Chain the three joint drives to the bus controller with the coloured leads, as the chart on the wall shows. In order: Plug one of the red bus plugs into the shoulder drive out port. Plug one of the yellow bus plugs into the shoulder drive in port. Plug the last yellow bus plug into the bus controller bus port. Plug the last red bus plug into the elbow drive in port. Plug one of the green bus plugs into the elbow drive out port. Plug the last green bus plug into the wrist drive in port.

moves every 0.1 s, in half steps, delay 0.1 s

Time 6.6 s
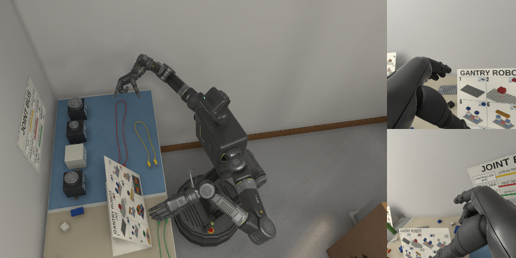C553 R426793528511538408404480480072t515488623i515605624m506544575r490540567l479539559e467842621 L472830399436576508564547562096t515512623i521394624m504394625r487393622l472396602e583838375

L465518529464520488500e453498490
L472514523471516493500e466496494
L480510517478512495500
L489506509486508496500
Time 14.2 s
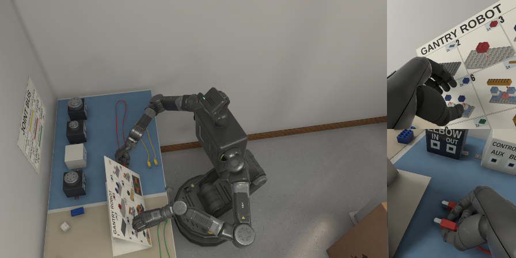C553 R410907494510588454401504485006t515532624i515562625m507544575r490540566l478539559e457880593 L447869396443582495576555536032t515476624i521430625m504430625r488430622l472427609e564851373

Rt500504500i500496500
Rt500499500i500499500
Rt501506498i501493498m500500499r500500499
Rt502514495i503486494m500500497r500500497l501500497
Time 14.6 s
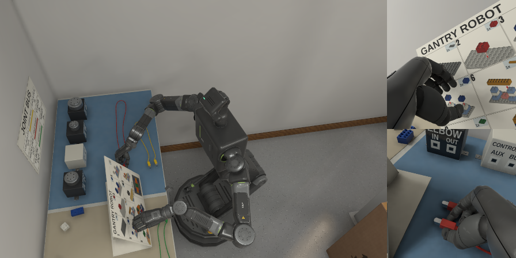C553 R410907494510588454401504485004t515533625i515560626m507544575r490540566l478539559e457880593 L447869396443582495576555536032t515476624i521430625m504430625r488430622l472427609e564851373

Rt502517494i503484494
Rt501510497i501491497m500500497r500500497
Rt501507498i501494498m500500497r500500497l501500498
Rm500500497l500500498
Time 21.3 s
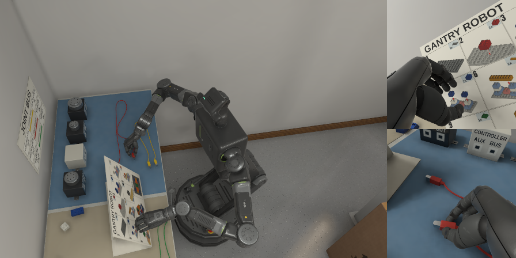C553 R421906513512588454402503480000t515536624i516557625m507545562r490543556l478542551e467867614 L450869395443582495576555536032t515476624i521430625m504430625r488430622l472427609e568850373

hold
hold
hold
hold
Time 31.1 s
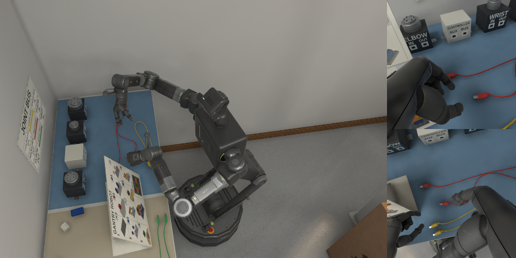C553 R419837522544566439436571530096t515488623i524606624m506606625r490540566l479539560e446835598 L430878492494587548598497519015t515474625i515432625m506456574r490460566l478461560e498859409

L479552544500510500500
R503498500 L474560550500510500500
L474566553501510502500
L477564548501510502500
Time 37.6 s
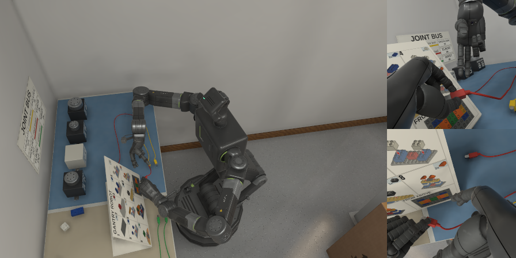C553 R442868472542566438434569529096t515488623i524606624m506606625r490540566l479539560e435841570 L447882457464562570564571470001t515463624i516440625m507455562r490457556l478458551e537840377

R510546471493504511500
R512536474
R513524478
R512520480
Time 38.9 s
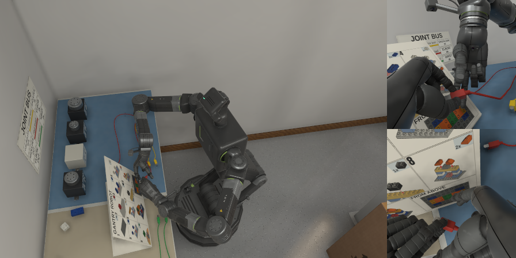C553 R446882462536566434430566528096t515488623i524606624m506606625r490540566l479539560e435848562 L447882457464562570564571471001t515463624i516440625m507455562r490457556l478458551e538840377

R500496500507496499500t500509501
R501498502t500506500i500494500m500494500
Rt500506500i500495500m500494500
Rt500506500i500495500m500495500
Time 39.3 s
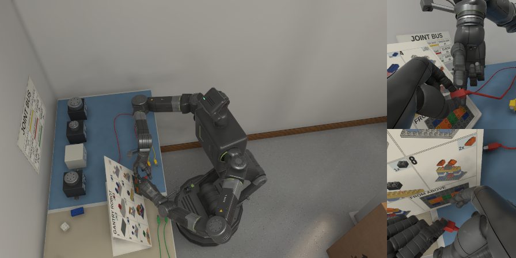C553 R446882461538569438430565529085t515499624i524599625m506599625r490540566l479539560e435847560 L447882457464562570564571471001t515463624i516440625m507455562r490457556l478458551e538840377

Rt500507500i500495500m500495500
Rt500507500i500495500m500495500
Rt500507500i500495500m500495500
Rt500506500i500495500m500495500
Rt500505500i500495500m500495500
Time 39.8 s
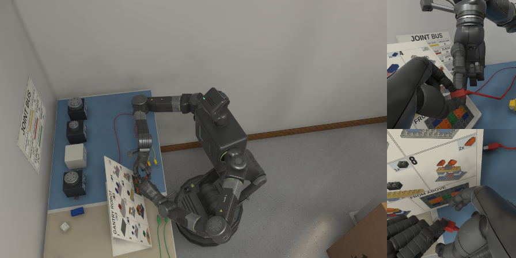C553 R446882461538569438430565529069t515508624i523592625m506592625r490540566l479539560e435847560 L447882457464562570564571471001t515463624i516440625m507455562r490457556l478458551e538840377

Rt500504500i500495500m500495500
Rt500504500i500495500m500495500
Rt500504500i500495500m500495500
Ri500495500m500495500
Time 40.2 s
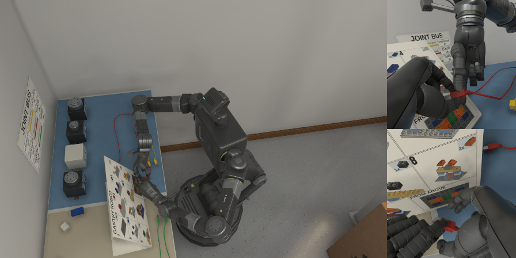C553 R446882461538569438430565529058t515513624i523585625m506586625r490540566l479539560e435847560 L447882457464562570564571471001t515463624i516440625m507455562r490457556l478458551e538840377

Rt500503500i500495500m500495500
Rt500503500i500495500m500495500
Rt500503500i500495500m500495500
Rt500503500i500495500m500495500
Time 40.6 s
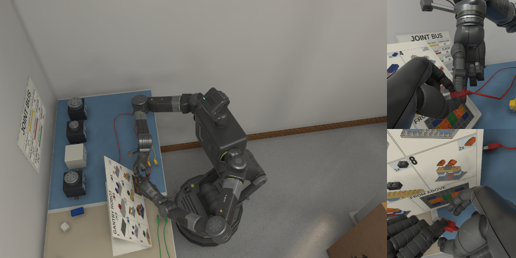C553 R446882461538569438430565529048t515517624i523579625m506580625r490540566l479539560e435847560 L447882457464562570564571471001t515463624i516440625m507455562r490457556l478458551e538840377

Rt500503500i500495500m500495500
Rt500503500i500495500m500495500
Rt500503500i500495500m501495500
Rt500503500i500495500m501495500
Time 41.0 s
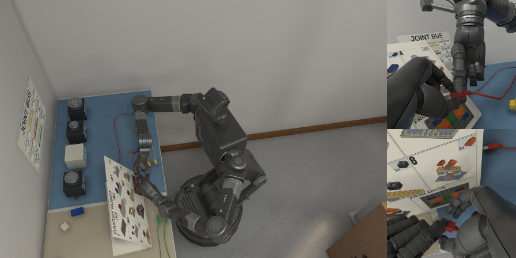C553 R446882461538569438430565529038t515520624i523573625m506573625r490540566l479539560e435847560 L447882457464562570564571471001t515463624i516440625m507455562r490457556l478458551e538840377

Rt500503500i500495500m500495500
Rt500504500i500495500m500495500
Rt500504500i500495500m500495500
Rt500504500i500495500m500495500 Lt503481493i503519492
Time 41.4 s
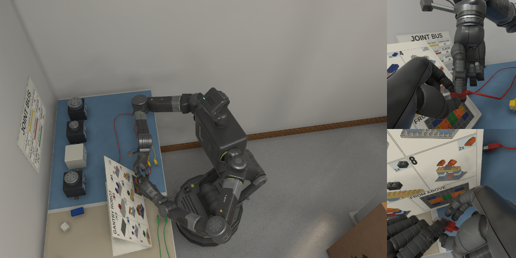C553 R446882461538569438430565529029t515524624i523567625m506567625r490540566l479539560e435847560 L447882457464562570564571471001t515463624i516440625m507455562r490457556l478458551e538840377

Rt500504500i500495500m500495500
Rt500504500i500495500m500495500
Rt500504500i500495500m500495500
Rt500504500i500497500m500495500
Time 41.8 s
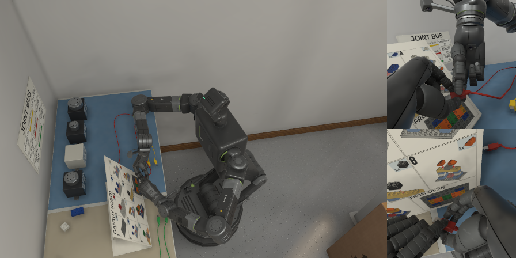C553 R446882461538569438430565529018t515528624i523562626m506561625r490540566l479539560e435847560 L447882457464562570564571471001t516464624i516441625m507455562r490457556l478458551e538840377

Rt500504500i500500499m499500500
Rt500502500m500501500
Rt500504499i500496499m500497499
Rt501508497i499492498m500493497r500500497l500500498
Rt501512496i499490498m499491496
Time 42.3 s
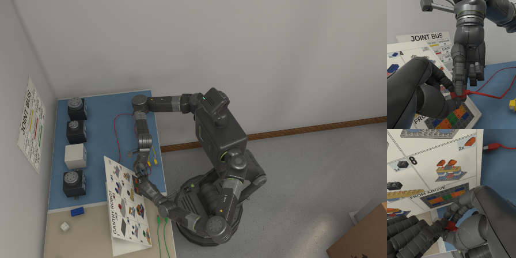C553 R446882461538569438430565529014t515532624i524561625m506560626r490540566l479539560e435847560 L447882457464562570564571471001t516464624i516441625m507455562r490457556l478458551e538840377

Rt501512496l501500497
Rr500500497l501501497
Rm500494498
Rr500500497l500500498
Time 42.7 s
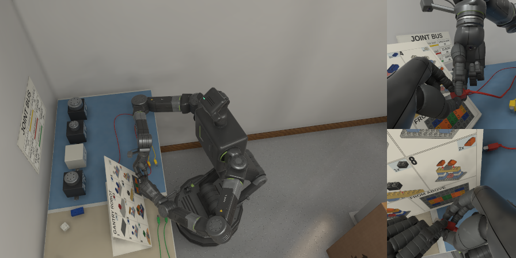C553 R445882461538569438430565529012t515532624i524559626m506558625r490540563l479539557e435847560 L447881457464562570564571471001t516464624i516441625m507455562r490457556l478458551e538840376

Rr500500497l500500498
hold
Rm500493497r500501497l500501498
Lt501488496i502512496
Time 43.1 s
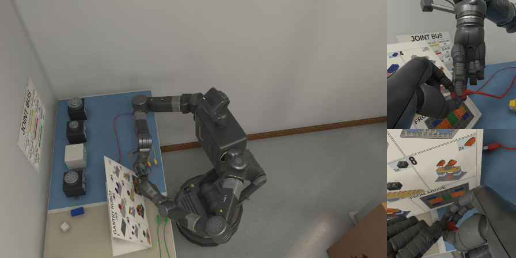C553 R445882461538569438430565529012t515532624i524559626m506558625r491540559l479540554e435847560 L447881457464562570564571471001t516464624i516441625m507455562r490457556l478458551e538840376

Lt500497499i500503499
Rr499501498l500501498 L501498502t500501500i500499500
Lt500501500i500499500
Lt500502500i500498500
Rr500502499 Lt500502500i500498500
Lt500509500i500493500m500500502r500501502l500501501
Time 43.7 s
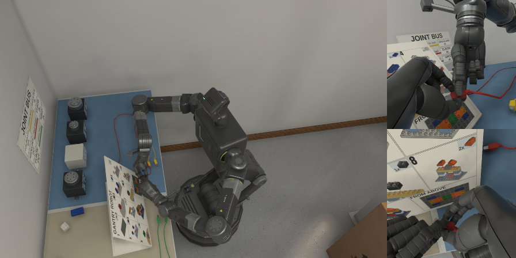C553 R446882461538569438430565529012t515532624i524558626m507558625r490541556l478541551e435847560 L447881457464562570564571471005t516466624i516438625m507455562r490457556l478458551e538840376

Lt499510500i499492500m500503504r500504504l501502505
Lt499508500i499494500m500500506r500501505l500501503
Lm500500506r500501503l501502505
Lm500500506r500499504l501501504
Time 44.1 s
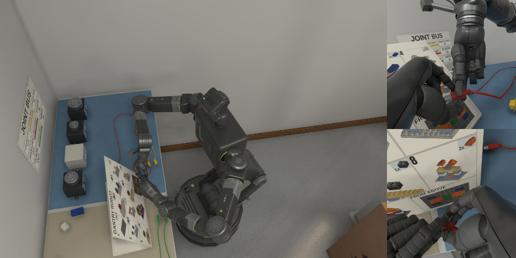C553 R446882461538568438430565529012t515532624i524558625m507558625r490543556l478541551e435847560 L447882457464562570564571471017t516475624i515431625m507457566r490459559l478460554e538840376

Lm500500502
Lm499500502r500499503
Lm499500502r500500502l500500502
L503498500m500501503
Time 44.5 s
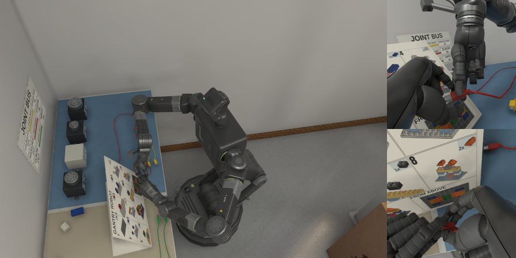C553 R446882461538569438430565529012t515532624i524558625m507558625r490543556l478541551e435847560 L447882457464562570564571471018t515476624i515430625m506456571r490458564l479461559e538840376

L503496500m500500502
Rt502513496 L503496500m500500502r500501501
L502496499
R499498508501500502500 L503494497r500501501
R489498530503504503500 L505494496
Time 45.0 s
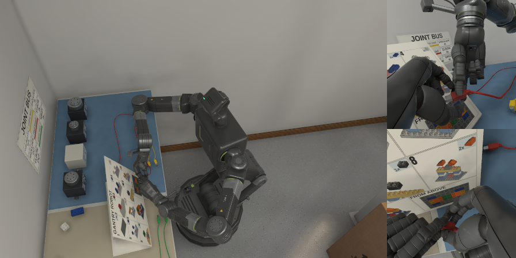C553 R446882461538569438430565529012t515532624i524558625m507558625r490543556l478541551e435847560 L447881457464562570564571471018t515476624i515430625m506457574r490459565l478461560e538839376

R476496556505510506500 L505492496
R464496582508516509500 L503492497
R458496600509518511500 L503492497
R456496607509520511500 L505494496
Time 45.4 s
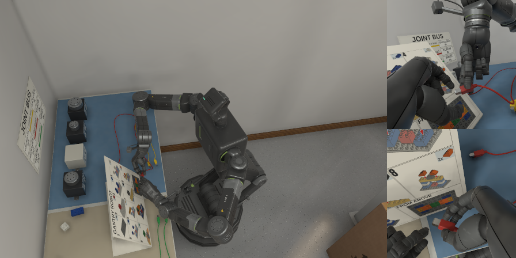C553 R441882471531572438429561535012t515532624i524558625m507558625r490543556l478541551e435846568 L448880455464562570564571471018t515476624i515430625m506457574r490460566l479461560e539838376

R455496608510520512500 L506492495
R455496605510520512500 L506492495
R454496604512520511500 L505492493
R455496605512522511500 L505492493
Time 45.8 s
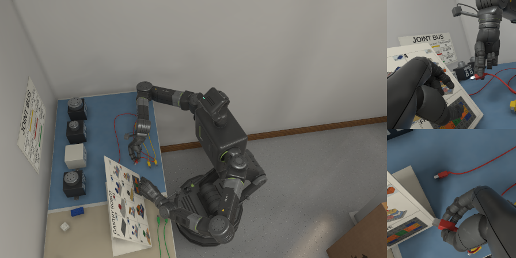C553 R431881492517578439430553549011t515532624i524558625m507558625r490543556l478541551e440844586 L448879454464562570564571470018t515476624i515430625m506457574r490460566l479461560e540837376

R455496605512522511500 L506490492
R455498605510520512500 L506490492
R455498602509520511500e545486567 L506488492
R454498604510520512500e547484562 L506490492
